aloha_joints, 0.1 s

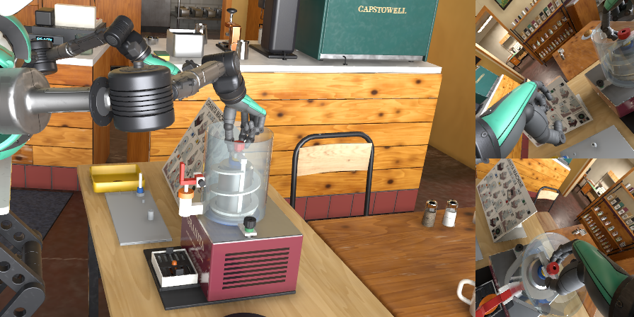R joints 103 34 -98 92 -97 55 -153, 558 -37 339, -1 -2 -100, 83 56 -2, 32, tips 15 23 125, 23 70 125, 7 70 125, -10 40 65, -21 39 59. L joints 47 65 -32 133 50 -85 52, 453 222 360, 13 -1 -99, -99 0 -13, 30, tips 16 -16 107, 16 -78 107, 6 -43 75, -10 -40 66, -21 -39 60. Torso joints 335. Base. Camera 117 -1238 790, 32 88 -36, 95 -32 8
[0.815, 1.136, -0.565, 2.315, 0.876, -1.491, 0.903, 0.31, 0.016, -0.016, 0.107, 0.016, -0.078, 0.107, 0.006, -0.043, 0.075, -0.010, -0.040, 0.066, -0.021, -0.039, 0.060, 1.803, 0.601, -1.705, 1.600, -1.700, 0.967, -2.665, 0.34, 0.015, 0.023, 0.125, 0.023, 0.070, 0.125, 0.007, 0.070, 0.125, -0.010, 0.040, 0.065, -0.021, 0.039, 0.059, 0.335, 0.000, 0.000, 0.000]

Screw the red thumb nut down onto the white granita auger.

[0.815, 1.137, -0.565, 2.317, 0.876, -1.492, 0.904, 0.32, 0.016, -0.016, 0.107, 0.016, -0.078, 0.107, 0.007, -0.044, 0.074, -0.010, -0.040, 0.066, -0.021, -0.039, 0.059, 1.784, 0.615, -1.685, 1.589, -1.649, 0.941, -2.772, 0.24, 0.015, 0.028, 0.124, 0.023, 0.065, 0.126, 0.007, 0.067, 0.125, -0.010, 0.040, 0.065, -0.021, 0.039, 0.059, 0.335, 0.000, 0.000, 0.000]
